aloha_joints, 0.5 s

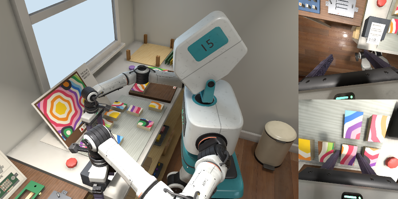R joints 93 11 -92 56 -86 90 -115, 581 -79 887, 0 0 -100, 32 95 0, 72. L joints 132 61 -110 99 -68 104 -142, 419 340 1052, 0 0 -100, 0 -100 0, 128. Torso joints 301. Base. Camera 244 796 1805, 5 -79 -61, -100 -7 1
[2.302, 1.064, -1.915, 1.736, -1.182, 1.813, -2.481, 1.00, 1.629, 0.187, -1.613, 0.986, -1.507, 1.579, -2.016, 0.56, 0.301, 0.000, 0.000, 0.000]

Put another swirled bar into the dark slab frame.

[2.302, 1.064, -1.915, 1.736, -1.181, 1.813, -2.481, 1.00, 1.628, 0.191, -1.610, 0.988, -1.504, 1.576, -2.017, 0.35, 0.301, 0.000, 0.000, 0.000]
